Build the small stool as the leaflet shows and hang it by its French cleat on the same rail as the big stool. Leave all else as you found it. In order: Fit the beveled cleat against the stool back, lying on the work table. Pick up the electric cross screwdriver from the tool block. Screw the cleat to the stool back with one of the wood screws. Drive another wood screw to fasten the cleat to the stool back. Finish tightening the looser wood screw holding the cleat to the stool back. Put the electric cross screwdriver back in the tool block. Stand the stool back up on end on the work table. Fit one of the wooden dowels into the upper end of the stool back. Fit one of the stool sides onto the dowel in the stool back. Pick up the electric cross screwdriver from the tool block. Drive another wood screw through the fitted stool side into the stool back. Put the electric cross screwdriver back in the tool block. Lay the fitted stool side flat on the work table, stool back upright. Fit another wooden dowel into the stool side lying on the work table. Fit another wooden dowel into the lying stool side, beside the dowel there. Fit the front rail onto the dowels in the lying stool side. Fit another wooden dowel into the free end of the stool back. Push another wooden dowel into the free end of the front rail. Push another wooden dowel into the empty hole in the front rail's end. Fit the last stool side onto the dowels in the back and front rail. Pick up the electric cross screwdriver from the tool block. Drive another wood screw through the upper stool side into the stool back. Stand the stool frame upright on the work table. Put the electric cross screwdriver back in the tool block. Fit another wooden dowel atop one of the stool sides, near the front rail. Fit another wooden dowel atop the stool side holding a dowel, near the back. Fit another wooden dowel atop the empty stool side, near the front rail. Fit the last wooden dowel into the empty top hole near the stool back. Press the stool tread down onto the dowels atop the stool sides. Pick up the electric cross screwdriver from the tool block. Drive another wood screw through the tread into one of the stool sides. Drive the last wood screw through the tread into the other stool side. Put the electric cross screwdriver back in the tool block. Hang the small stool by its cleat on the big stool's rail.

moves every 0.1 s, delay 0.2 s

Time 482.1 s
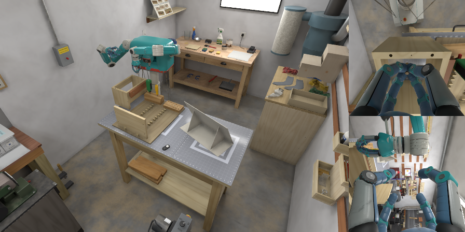C539 R362685714586501449464431438055t500465623i534500623m500534623r466500623e317740787 L405729704500600499597500524002t500507623i507500622m500492623r492500623e466658663

Li477500484m499525482
Lm499525482
Lm499525482r525500482
Lm499525481r525500481
Lm499525481
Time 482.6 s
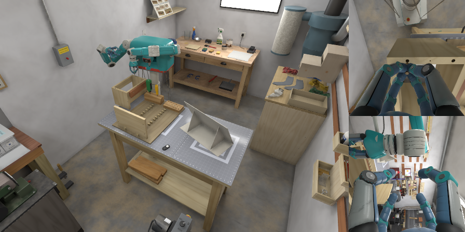C539 R362685714586501449464431438055t500465623i534500623m500534623r466500623e317740787 L400733708499600499597501524002t500507623i507500623m500492623r492500623e457661668

L501500501m499525482
L501502501m499525482
L501504500m499525482r525500482
L500504500m498525482
L500504501m498525482
L500504501m498525482
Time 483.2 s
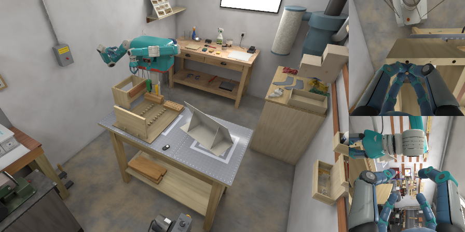C539 R362685714586501449464431438055t500465623i534500623m500534623r466500623e317740787 L400734708499600499597501524002t500507623i507500623m500492623r492500623e457662668

L501504500m498525482
L501505500m498525482
L500505500m498525482
L500505500m498525482
L500506500m498525482
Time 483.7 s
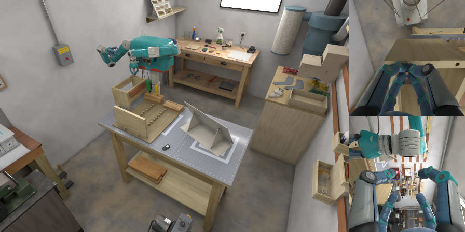C539 R362685714586501449464431438055t500465623i534500623m500534623r466500623e317740787 L400737708499600500597501524002t500507623i507500623m500492623r492500623e457663668

L500508500m498525482
L500509500m498525482
L500510500m498525482
Lm498524482
L500508500t500483489i476500482
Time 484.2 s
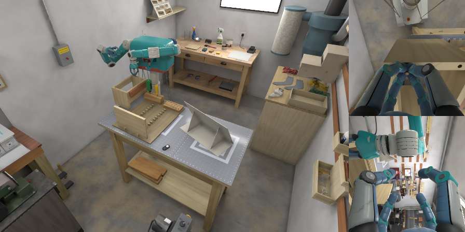C539 R362685714586501449464431438055t500465623i534500623m500534623r466500623e317740787 L400738708499600499597501524001t500507623i507500623m500493623r492500623e456664668

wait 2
L501505500t500491495i487500493m500513493r513500493
L501503500t500501500i500500501m500500501r501500500
L500501500t500502500i501500500m500499500r499500500
L501497500t500503500i502500500m500498500r498500500
L501486500t500503500i503500499m500497499r497500499
L504476498
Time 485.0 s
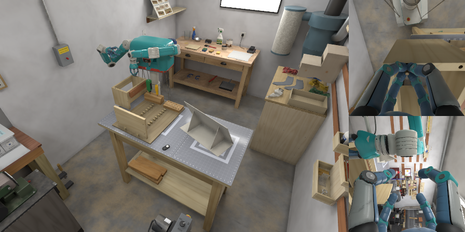C539 R362685714586501449464431438055t500465623i534500623m500534623r466500623e317740787 L400739708499600499597501524005t500509623i509500623m500491623r490500623e456665668

L516474488i503500500r498500500
L528477477t500502500i503500500m500497500r498500500
L538482468e545487479
L543485464i502500500r498500500e552490479
L544488463500501499500m500499501r499500501e556494481
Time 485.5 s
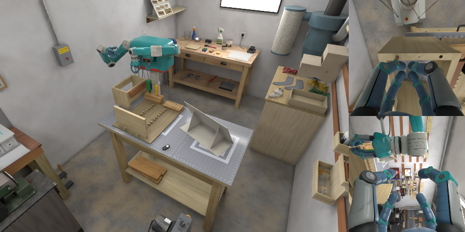C539 R362685714586501449464431438055t500465623i534500623m500534623r466500623e317740787 L406729703499600499597501524011t500513623i512500623m500488622r487500623e465659664

L544490463t500501501i502500501m500499501r499500501e556498485
L545493463500500499500t500501500e556500490
L545495463e557502494
L545497463e558504498
L545498462t500501500m500499500r499500500e557504503
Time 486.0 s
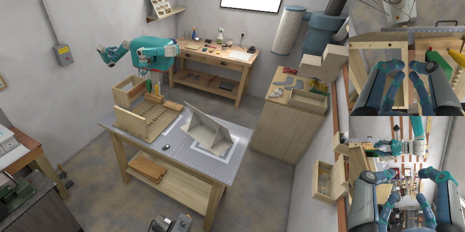C539 R362685714586501449464431438055t500465623i534500623m500534623r466500623e317740787 L430723683499600500597501523016t500515623i515500623m500485623r485500623e495656655

L545499462e554504507
L545499462
L544501463
L543503464i501500500m500499500r499500500
L541509465
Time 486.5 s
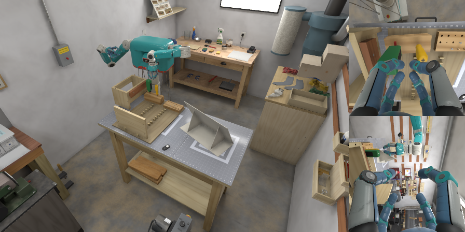C539 R362685714586501449464431438055t500465623i534500623m500534623r466500623e317740787 L454723662500600500597500523017t500516623i515500623m500485623r485500623e526659657

L539515467
L536523470
L533530472t500501500i501500500e518512508
L530537474e512512505
L528541476
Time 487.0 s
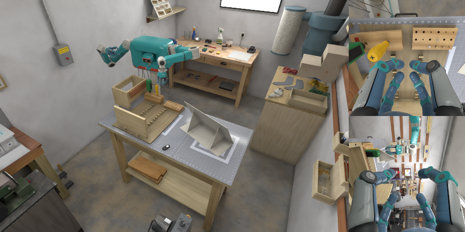C539 R362685714586501449464431438055t500465623i534500623m500534623r466500623e317740787 L476730644500600500597500523018t500516623i516500623m500484623r484500623e544664664

L528544477
L528544477
L525540480
L520533483
L514522489
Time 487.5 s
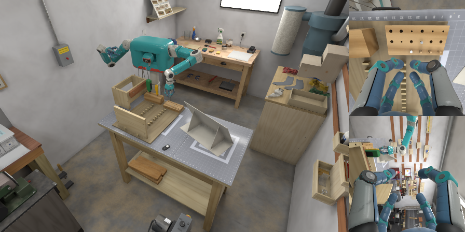C539 R362685714586501449464431438055t500465623i534500623m500534623r466500623e317740787 L492753630500600501597500523019t500516623i517500623m500484623r484500623e549673665

L508513494
L504505497
L501501500
hold
hold
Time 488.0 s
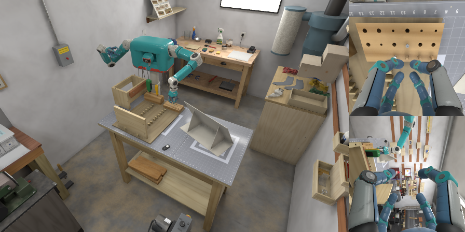C539 R362685714586501449464431438055t500465623i534500623m500534623r466500623e317740787 L499765624500600500597500523019t500516623i517500623m500484623r484500623e549679665

L500505500
L500513500
L500521500
L500524501e493509495
L500520501e495509496
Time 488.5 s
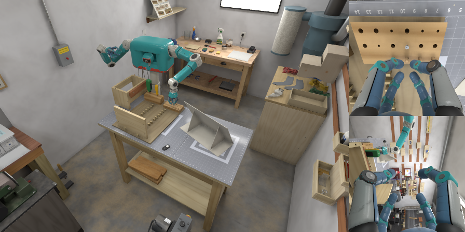C539 R362685714586501449464431438055t500465623i534500623m500534623r466500623e317740787 L498769624500600500597500523019t500516623i517500623m500484623r484500623e549680664

L500513500e495507497
L501507501e499504499
hold
L500499501
Lt500496500i495500500m500505500r505500500
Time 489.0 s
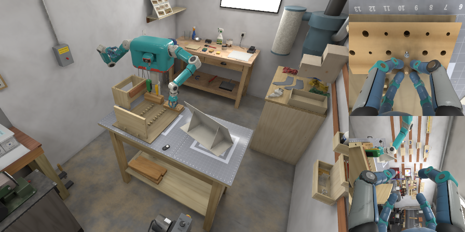C539 R362685714586501449464431438055t500465623i534500623m500534623r466500623e317740787 L498777624500600500597500523019t500516623i516500623m500484623r484500623e546684662

Lt500495500
Lt500495500i494500500m500506500r506500500
Lt500495500i494500500m500506500r506500500
Lt500495500i494500500m500506500r506500500
Lt500495500i494500500m500506500r506500500
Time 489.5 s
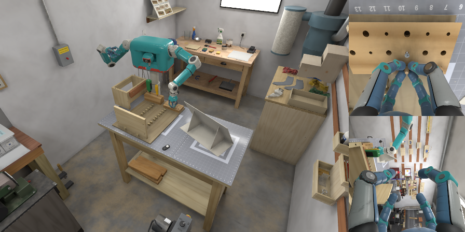C539 R362685714586501449464431438055t500465623i534500623m500534623r466500623e317740787 L498777624500600500597500523009t500511623i511500624m500489624r489500624e546684662

Lt500497498i494500496m500507496r507500496
Lt500490493i484500489m500516489r516500489
Lt500484488i476500481m500524481r524500481
Lt500483488i475500481m500525481r525500481
Li476500482m500524482r524500482
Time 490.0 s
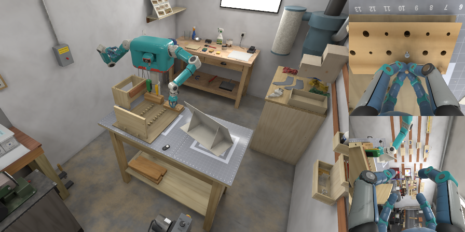C539 R362685714586501449464431438055t500465623i534500623m500534623r466500623e317740787 L498777624500600500597500523003t500509623i508500623m500493623r492500623e546684662

Lm500524483
hold
hold
L500491501
L500483501
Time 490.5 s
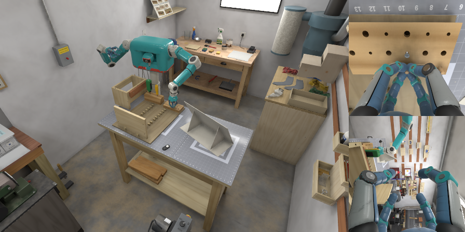C539 R362685714586501449464431438055t500465623i534500623m500534623r466500623e317740787 L498777624500600500597500523002t500508622i508500623m500493623r493500623e546685662

L499471503
L496463508
L488460518
L481461529
L477461536
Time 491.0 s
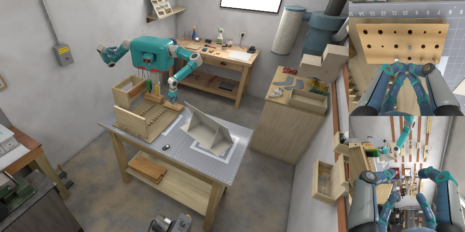C539 R362685714586501449464431438055t500465623i534500623m500534623r466500623e317740787 L497764627500600500597500523002t500508622i508500623m500493623r493500623e549679664

L475462538e499481503
L474463539
L475463539
L475463539
L474464539
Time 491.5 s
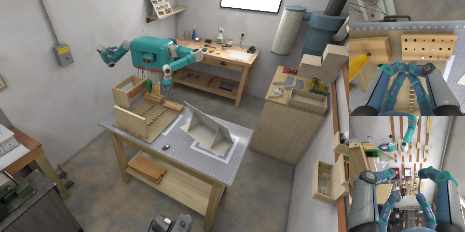C539 R362685714586501449464431438055t500465623i534500623m500534623r466500623e317740787 L484744646500600499597500523002t500508622i508500623m500493623r493500623e550669667

L472467538
L469472537
L465479536e464487484
L461485534e455486483
L457493532
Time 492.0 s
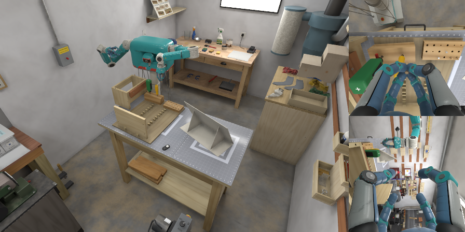C539 R362685714586501449464431438055t500465623i534500623m500534623r466500623e317740787 L468727666500600499597500523002t500508622i508500623m500493623r493500623e541662663

L454499531
L452503530
L450506529
L449507529
L451507529
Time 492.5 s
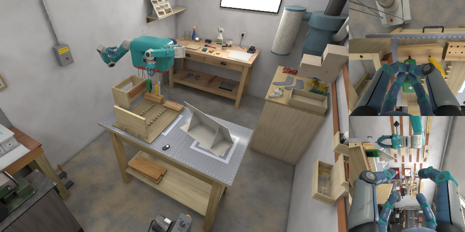C539 R362685714586501449464431438055t500465623i534500623m500534623r466500623e317740787 L444726683500600500597500523002t500508622i508500623m500493623r493500623e512658654

L458510525e447504508
L468513519
L483509511
hold
hold
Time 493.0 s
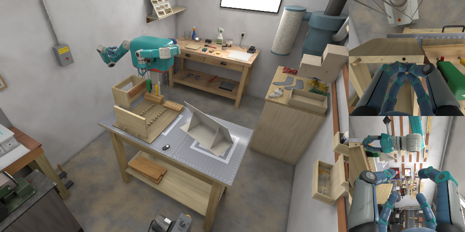C539 R362685714586501449464431438055t500465623i534500623m500534623r466500623e317740787 L421732695500600500597500523002t500508622i508500623m500493623r493500623e481660656

hold
hold
hold
L500500501
L500501501
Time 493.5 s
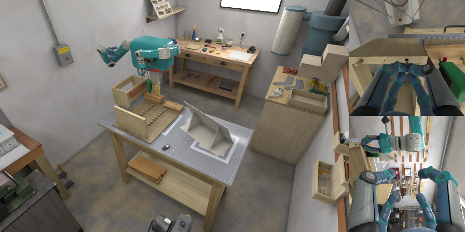C539 R362685714586501449464431438055t500465623i534500623m500534623r466500623e317740787 L421732695500600500597500523002t500508622i508500623m500493623r493500623e480661656

L500503501
L500504502
L501504502i476501483r524501483
L501504501
L500504500
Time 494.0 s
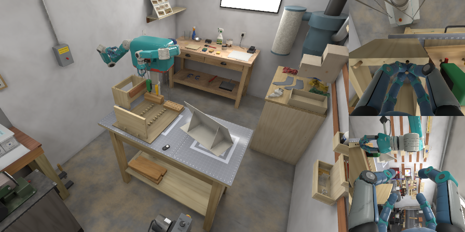C539 R362685714586501449464431438055t500465623i534500623m500534623r466500623e317740787 L421734696500600500597500523002t500508622i508500623m500493623r493500623e479662656

L500504500i476501483r524501483
L500504500i476501483r524501483
L501504501i476501483r524501483
L501504501t500484490i476501483r524501483
L500506501i476501483r524501483
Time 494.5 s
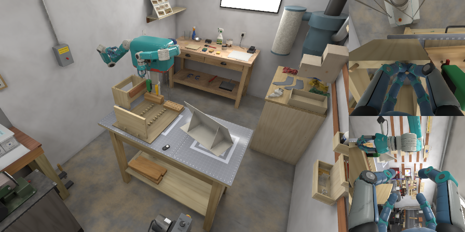C539 R362685714586501449464431438055t500465623i534500623m500534623r466500623e317740787 L421737695500600500597500523002t500508622i508500623m500493623r493500623e478664656

L500507501i476501483r524501483
L500508501i476501483r524501483
L500509501i476501483r524501483
L500509501i476502483r524502482
L500509501
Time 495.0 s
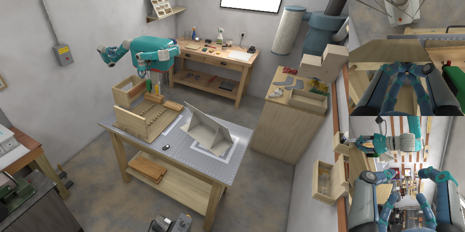C539 R362685714586501449464431438055t500465623i534500623m500534623r466500623e317740787 L421738696499600499597501523002t500508622i508500622m500493623r493500623e478665656

hold
hold
hold
L500505501t500491495i487500492m500513492r513500492
L500503501t500499500i499500500m500501500r501500500
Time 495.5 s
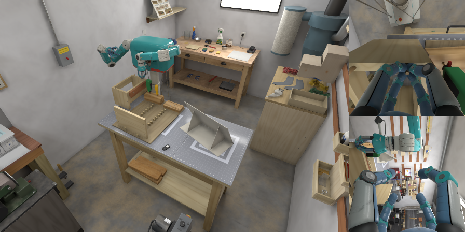C539 R362685714586501449464431438055t500465623i534500623m500534623r466500623e317740787 L421739696499600499597501523001t500508622i507500622m500493622r493500622e478665656

L501501501t500501500i501500500m500499500r499500500
L501497501t500503500i502500500m500498500r498500500
L501486500t500503499i503500499m500497499r497500499
L505475498t500499499i499500499m500501499r502500499
L520475490t500501500i503500500m500497500r497500500
